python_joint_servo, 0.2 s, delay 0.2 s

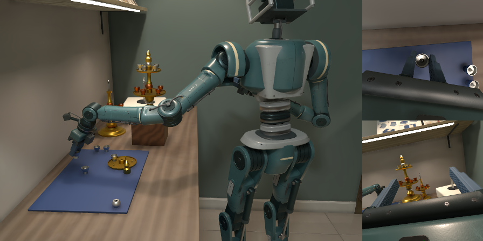R joints 2 24 -53 133 -18 -3 -146, 305 75 306, 46 80 38, 87 -50 1, 110. L joints -33 52 61 60 -122 61 -10, 164 831 67, 31 39 -87, 77 -63 0, 27. Torso joints 496. Base. Camera -1060 800 577, 90 -32 -31, -33 -94 0
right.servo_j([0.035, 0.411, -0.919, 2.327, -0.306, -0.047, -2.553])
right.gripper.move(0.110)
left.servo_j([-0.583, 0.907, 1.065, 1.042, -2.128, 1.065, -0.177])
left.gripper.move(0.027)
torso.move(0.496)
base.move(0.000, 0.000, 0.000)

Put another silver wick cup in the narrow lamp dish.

left.servo_j([-0.802, 0.649, 1.248, 1.516, -2.122, 1.191, -0.091])
left.gripper.move(0.021)
